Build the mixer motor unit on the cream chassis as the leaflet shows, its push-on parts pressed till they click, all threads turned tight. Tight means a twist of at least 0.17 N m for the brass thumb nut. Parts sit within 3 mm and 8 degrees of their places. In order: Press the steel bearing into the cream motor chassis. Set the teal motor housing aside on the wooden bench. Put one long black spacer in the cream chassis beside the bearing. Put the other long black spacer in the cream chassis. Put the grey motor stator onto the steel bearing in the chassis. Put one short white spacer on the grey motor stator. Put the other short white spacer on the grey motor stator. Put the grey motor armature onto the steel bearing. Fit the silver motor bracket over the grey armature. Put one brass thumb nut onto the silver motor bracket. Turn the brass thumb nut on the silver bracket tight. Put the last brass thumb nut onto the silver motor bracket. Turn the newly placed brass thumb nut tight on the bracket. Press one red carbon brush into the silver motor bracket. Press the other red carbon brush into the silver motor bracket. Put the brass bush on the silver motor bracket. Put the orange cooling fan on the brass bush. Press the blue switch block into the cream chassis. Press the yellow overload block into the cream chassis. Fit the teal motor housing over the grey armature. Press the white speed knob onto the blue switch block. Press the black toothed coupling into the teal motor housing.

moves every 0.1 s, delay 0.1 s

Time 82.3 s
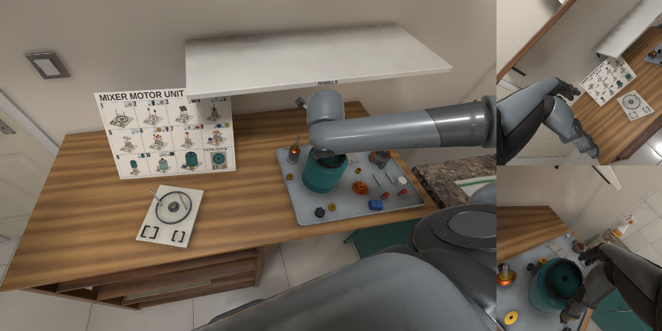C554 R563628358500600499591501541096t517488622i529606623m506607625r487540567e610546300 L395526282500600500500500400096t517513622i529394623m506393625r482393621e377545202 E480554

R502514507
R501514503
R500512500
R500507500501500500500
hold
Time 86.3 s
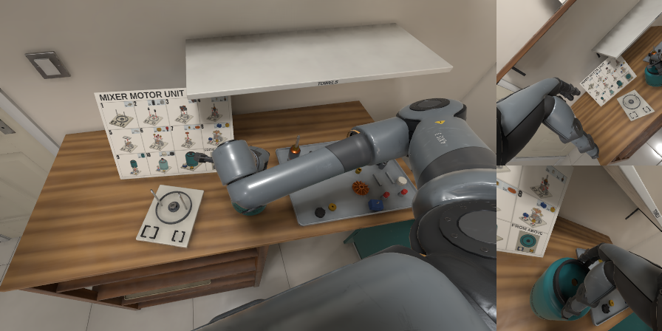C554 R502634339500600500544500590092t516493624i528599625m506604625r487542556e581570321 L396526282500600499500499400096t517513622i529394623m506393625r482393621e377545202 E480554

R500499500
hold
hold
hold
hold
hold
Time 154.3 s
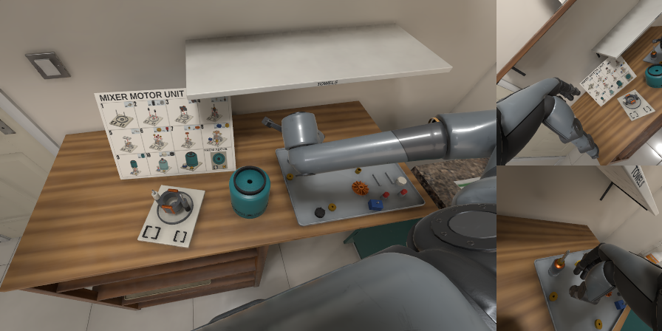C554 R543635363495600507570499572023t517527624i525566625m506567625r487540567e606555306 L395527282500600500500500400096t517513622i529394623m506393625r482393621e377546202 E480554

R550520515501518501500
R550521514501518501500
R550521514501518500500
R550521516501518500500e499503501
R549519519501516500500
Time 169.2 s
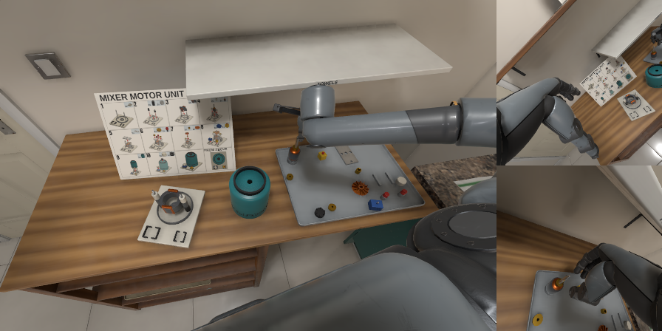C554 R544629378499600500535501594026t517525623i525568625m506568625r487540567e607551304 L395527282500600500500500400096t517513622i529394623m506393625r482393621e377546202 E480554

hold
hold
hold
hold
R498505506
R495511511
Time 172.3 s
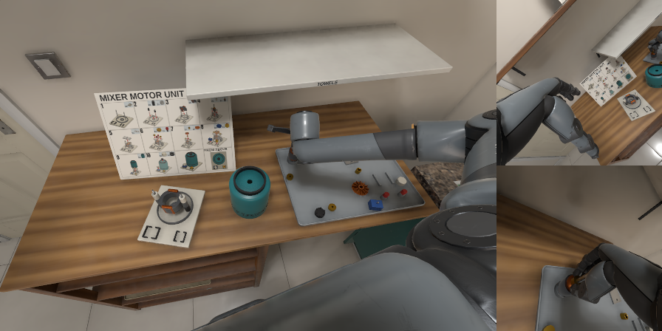C554 R542650382500600500536500593013t517531623i525561625m506560624r487540565e601564309 L395527282500600499500499400096t517513622i529394623m506393625r482393621e377546202 E480554

Ri499486495m500489495r500500497
Rt503523491r500500497
Rt503524491r500500497
Rt503525491i499486495m500489495r500500497
Ri499485495
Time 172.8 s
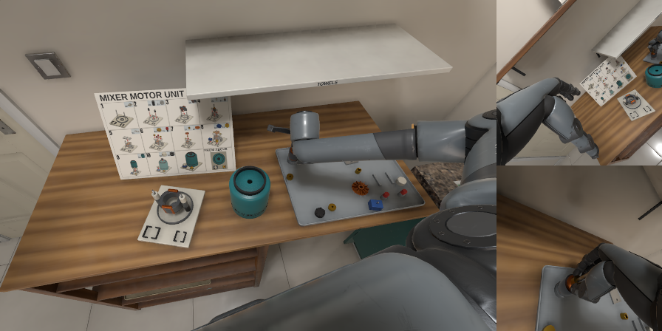C554 R542650382500600500536500593012t517531623i525561625m506560624r487540560e601564309 L395527282500600499500499400096t517513622i529394623m506393625r482393621e377546202 E480554

R500495500t503526490m500488495r500501497
R500486500t504527489i499485494m500488494
R497475498t504528488i499484493m500487493
R491468493t505530487i499483493m500486493r500501499
R481467487r500502499
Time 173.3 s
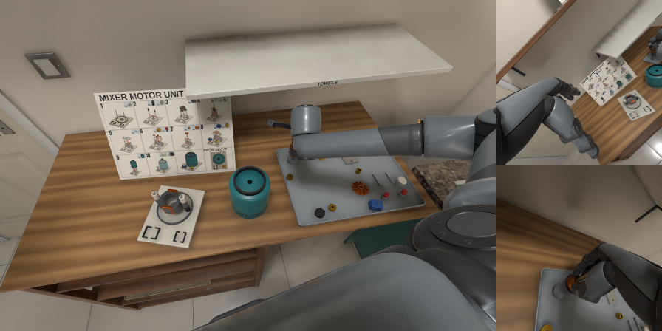C554 R542644381500600500536500593012t516532623i525561625m506560624r487541557e602562308 L395527282500600499500499400096t517513622i529394623m506393625r482393621e377546202 E480554

R466472481
R455480479500499500500e484506514
R449487482e476511519
R447491487e470515521
R446495488500499500500e463518522
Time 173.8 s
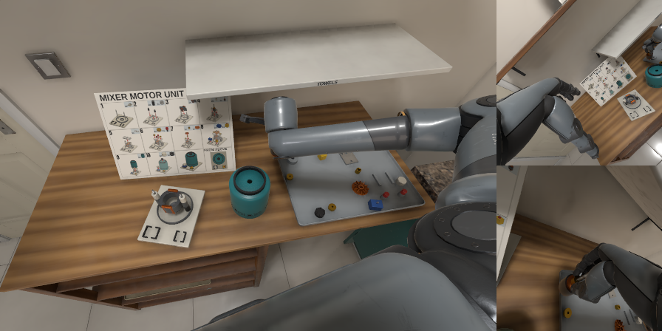C554 R518632372500600500535500594012t516532623i525561625m506560624r486543556e593564315 L396527282500600499500499400096t517513622i529394623m506393625r482393621e377546202 E480554

R446496488e461518520
R446495487500498500500e459515518
R447494485500497500500e458512516
R448493484500497500500e458510513
R448492482500497500500e458507511
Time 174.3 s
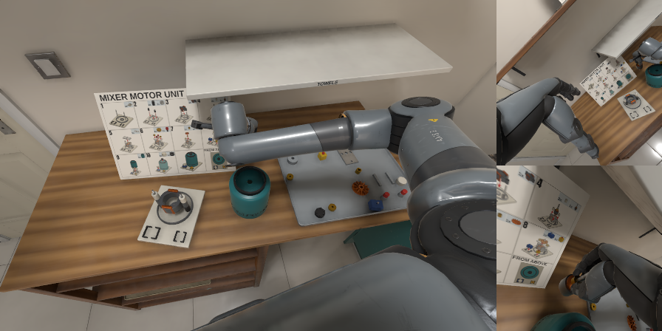C554 R492631365500600500532500595012t516532623i525561625m506560624r486543556e576570323 L395526282500600499500499400096t517513622i529394623m506393625r482393621e377546202 E480554

R449490481500496501500
R450490478500496501500
R451489476500496500500
R452489474501495500500e457500502
R454488473501494500500e459497500
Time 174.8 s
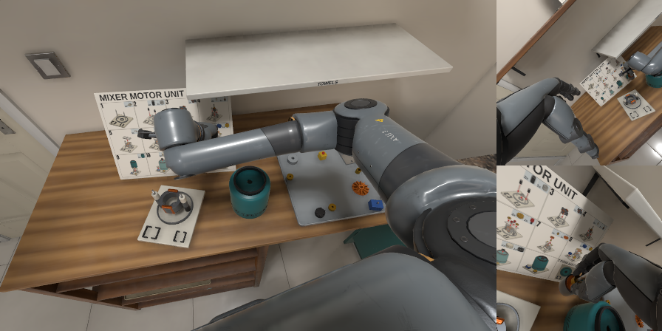C554 R465626353500600500525500597012t516532623i525561625m506560624r486543556e553574327 L396526282500600499500499400096t517513622i529394623m506393625r482393621e377546202 E480554

R456488470500494500500e461498497
R458489466500494501500e462497495
R464494463500493501500
R473501462500493500500
R484508470500494500500
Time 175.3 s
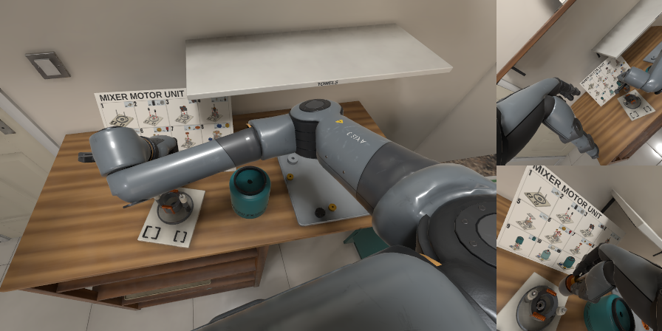C554 R444622336500600500513500599012t516532623i525561625m506560624r486543556e533573325 L396527282500600499500499400096t517513622i529394623m506393625r482393621e377546202 E480554

R495514485
R501514496
hold
hold
R501499500
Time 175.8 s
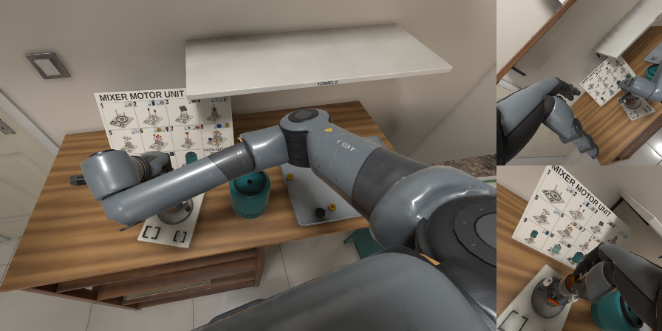C554 R441627330500600500510500600012t516532623i525561625m506560624r486543556e528577322 L395527282500600499500499400096t517513622i529394623m506393625r482393621e377546202 E480554

hold
hold
hold
hold
R501508501499500500500
R501517501498500501500
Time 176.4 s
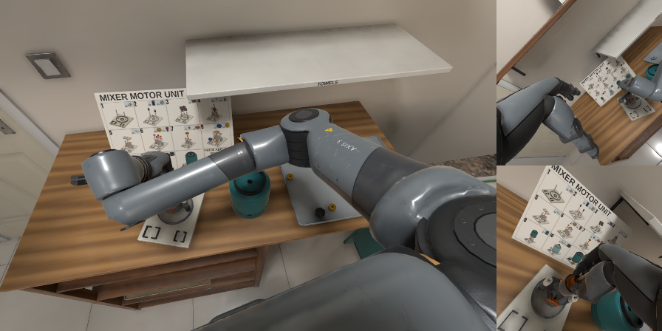C554 R441628330500600500510500600012t516532623i525561625m506560624r486543556e529577322 L395527282500600499500499400096t517513622i529394623m506393625r482393621e377546202 E480554

R501521500
R500517500
R500510499
hold
hold
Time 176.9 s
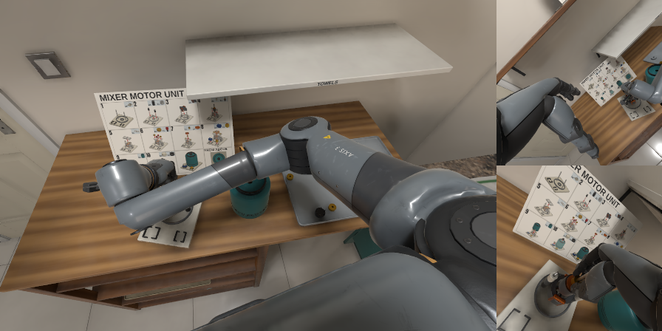C554 R441637330499600498510502600012t516532623i525561625m506560624r486543556e529580320 L396527282500600499500499400096t517513622i529394623m506393625r482393621e377546202 E480554

hold
R500500500e499497501
R500502500e499497501
R500504500
R501504499
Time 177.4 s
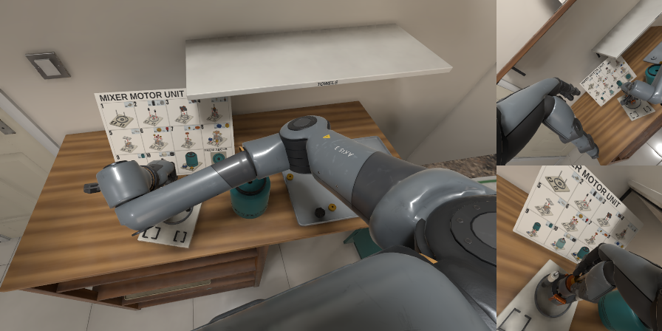C554 R441637330499600499510501600012t516532623i525561625m506560624r486543556e529580321 L396527282500600499500499400096t517513622i529394623m506393625r482393621e377546202 E480554

R501504499
R500504500
R500505500
R500504499
R500504499
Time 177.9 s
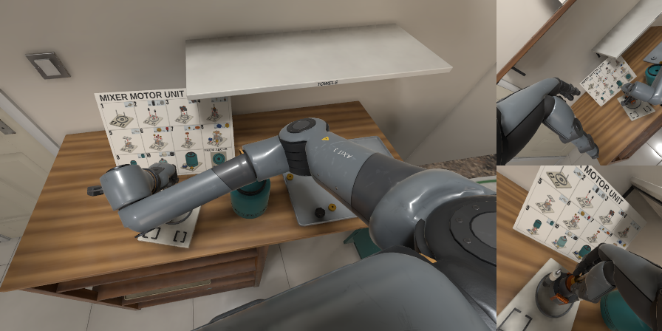C554 R441641330499600499510501600012t516532623i525561625m506560624r486543556e529581320 L395527282500600499500499400096t517513622i529394623m506393625r482393621e377546202 E480554

R500504500
R501505500
R501505499
R501504499
R500504499
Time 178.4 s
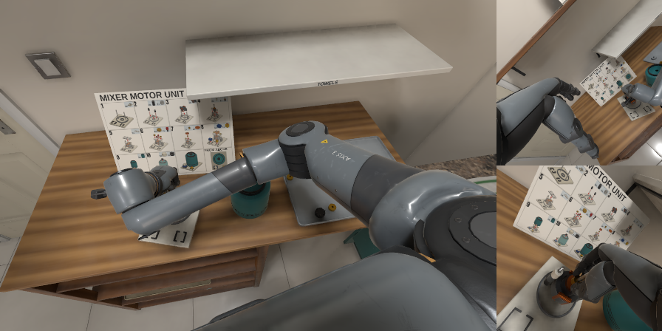C554 R441644330499600499510501600012t516532623i525561625m506560624r486543556e529582319 L396527282500600499500499400096t517513622i529394623m506393625r482393621e377546202 E480554

R500504500
R500504500
R500504499
R500504499
hold
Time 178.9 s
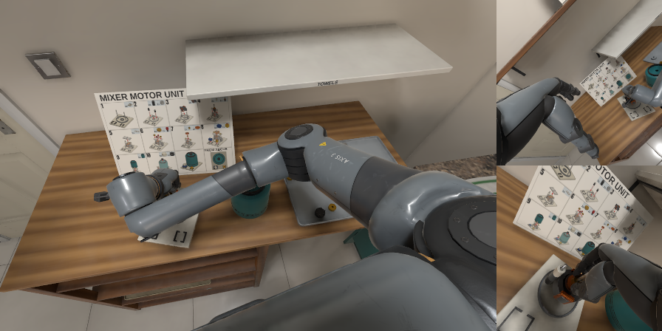C554 R441647330499600499510501600012t516532623i525561625m506560624r486543556e529583319 L396527282500600499500499400096t517513622i529394623m506393625r482393621e377546202 E480554

R500499500
R500499500
R500499500
hold
hold
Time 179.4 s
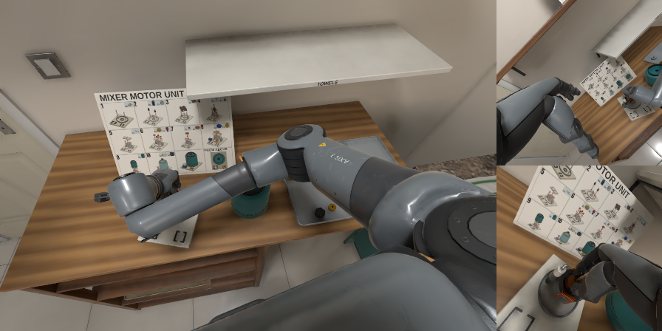C554 R441647330499600499510501600012t516532623i525561625m506560624r486543556e529584318 L396527282500600499500499400096t517513622i529394623m506393625r482393621e377546202 E480554

hold
Rt506529488
R500500499t503514495i499492497m500493497
Rt499500500i500501500m500500501
Rt499499500m500501500
Rt499499500i500502500m500502500
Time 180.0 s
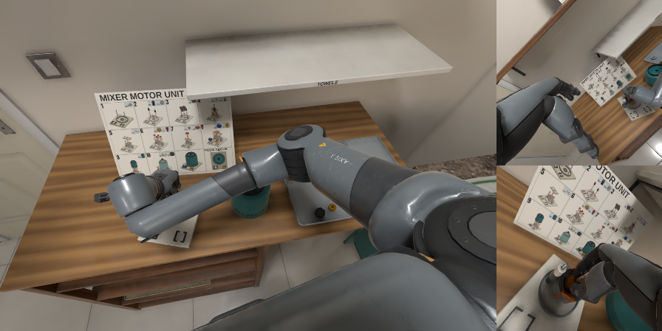C554 R441647330499600499510501600015t517530623i525562625m506560625r486543556e528584319 L395527282500600500500500400096t517513622i529394623m506393625r482393621e377546202 E480554

Rt500499500i500502500m500503500
Rt500498500i500503500m500504500
Rt500495500i500505500m500507500r500498504
Rt500496500r500497506
Rt500498500m500503500r500498507
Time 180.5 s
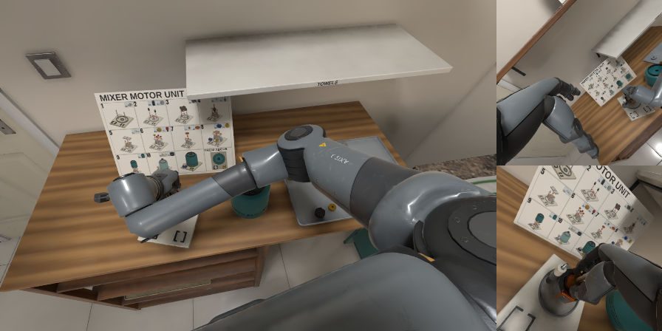C554 R441647330499600499510501600024t516526624i525567625m506566625r487542558e528584319 L396527282500600499500499400096t517513622i529394623m506393625r482393621e377546202 E480554

Rr500499506
Rr500500505
Rt501500500
hold
hold
R500490500
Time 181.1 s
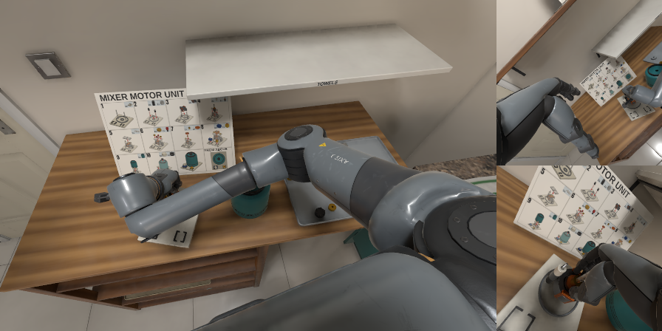C554 R441647330499600499510501600027t517525624i525568625m506568625r487541566e528584319 L395527282500600500500500400096t517513622i529394623m506393625r482393621e377546202 E480554

R500478500
R500465500
R503457502500500499500
R514458507e513483512
R524465512500501500500e522485513
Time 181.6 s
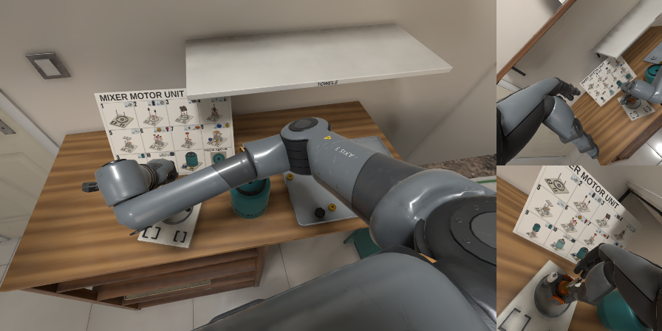C554 R441633330499600499510501600027t517525624i525568625m506568625r487541566e530580321 L395527282500600500500500400096t517513622i529394623m506393625r482393621e377546202 E480554

R519480509500501500500
R508493504
hold
hold
hold
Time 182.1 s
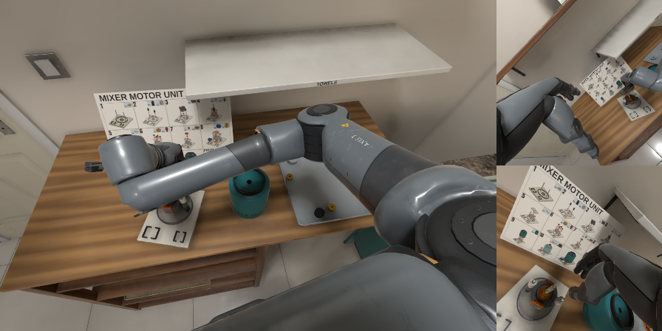C554 R448624334499600499510501599027t517525624i525569625m506568625r487541566e536576324 L395527282500600499500499400096t517513622i529394623m506393625r482393621e376546202 E480554

hold
Rt500499500i500502500
Rt499491502i501511502m500493496
Rt499478502i502524502m500481479
Rt500468499i503531499m500476461
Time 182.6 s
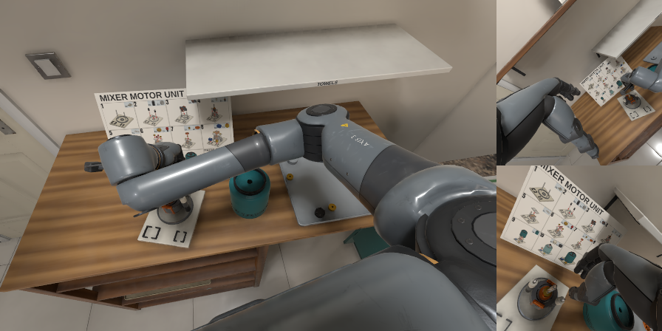C554 R448624334500600499510501599029t517523624i526572625m506567624r487541566e536576325 L395527282500600500500500400096t517513622i529394623m506393625r482393621e377546202 E480554

Rt501471497i503526497m500484459
Rm500494472
hold
Rt500497499m500500495
hold
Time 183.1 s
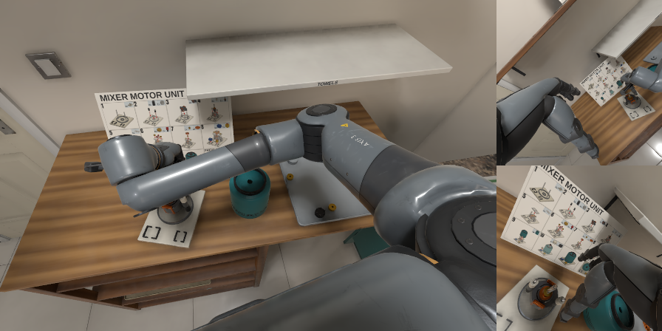C554 R448624334500600499510501599069t517488622i529605624m506543577r487541566e536576325 L396527282500600500500500400096t517513622i529394623m506393625r482393621e377546202 E480554

R512498503500501500500t500504501i499490501
R532494510500502500500t500510501i499485501
R549493515500503500500t500512501i499485499e548496506
R555494517500503500500t500512499i499488492e553493504
R555496516500504500500t500512493i500494493e552492500
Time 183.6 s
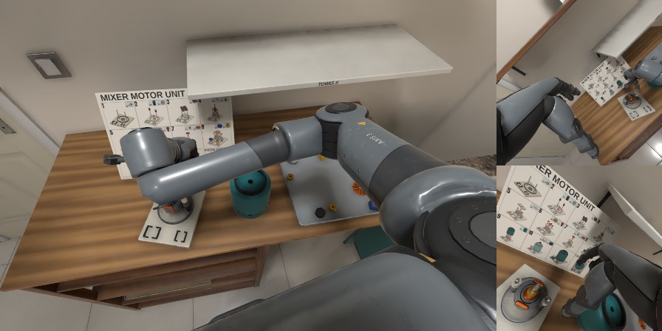C554 R460622337499600499513501599054t517496623i528591625m506544575r487541566e548575326 L396527282500600500500500400096t517513622i529394623m506393625r482393621e377546203 E480554

R554498515500505500500i500496493
R553500513500507500500t500505493i500498495
R553502512500509499500t500504498i500498500
R553504512500511499500t500510500i499490498m500500498r500500498e543491486
R554506512500513499500t500502500i500497500m500501500r500499500e540489485
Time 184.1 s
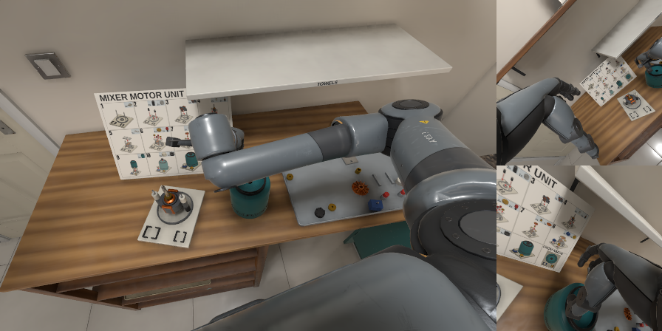C554 R489621345499600499524501597037t517509616i527582615m506544575r487541566e575572323 L395527282500600500500500400096t517513622i529394623m506393625r482393621e377546202 E480554

R555508511500515499500t500509499i499491497m500500498r500500499e537489483
R554509510500517499500t501515497i499487496m500500497r500500497e534490482
R553510509500518500500t501517496i499485495r500500497e531491480
R552512508500518500500t500491498i501510501m500500502r500500502e528490480
R551513508500519499500e524489482
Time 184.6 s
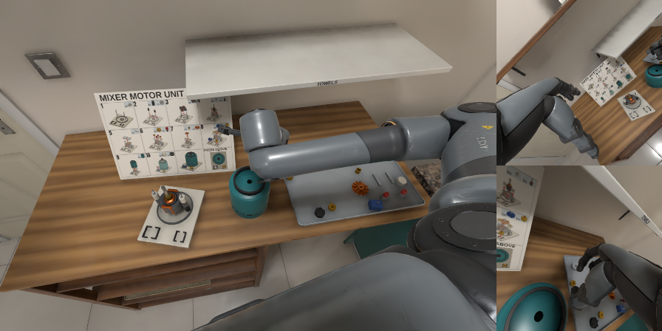C554 R518625352499600500550501586013t518526614i526566611m506544571r487540563e595566313 L395527282500600500500500400096t517513622i529394623m506393625r482393621e377546202 E480554

R552513509500519499500t499484500e519487484
R552515510500519500500
R552516511500519500500
R552517511500519499500
R551517512500518499500
